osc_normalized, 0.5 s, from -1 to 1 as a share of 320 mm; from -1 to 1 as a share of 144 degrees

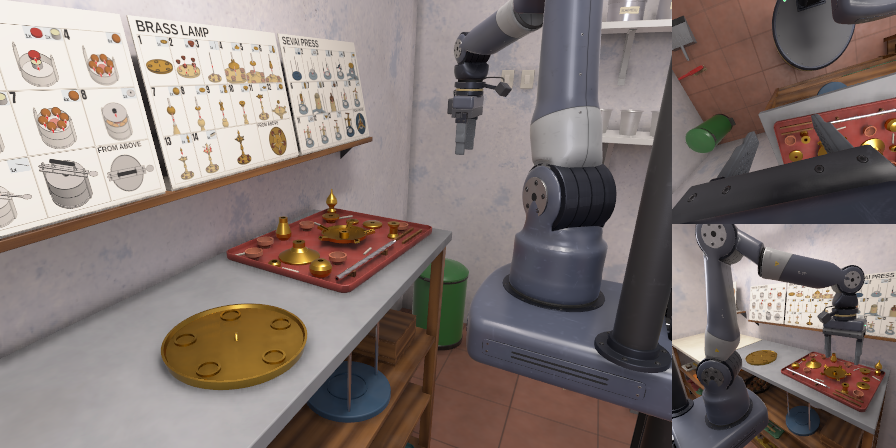R 318 -292 255, 0 0 -100, -4 100 0, 78. Base. Camera 1 829 427, 49 -81 -31, -85 -52 0

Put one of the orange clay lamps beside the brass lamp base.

[0.224, 0.308, -0.143, 0.000, -0.002, 0.037, -0.05, 0.000, 0.000, 0.000]
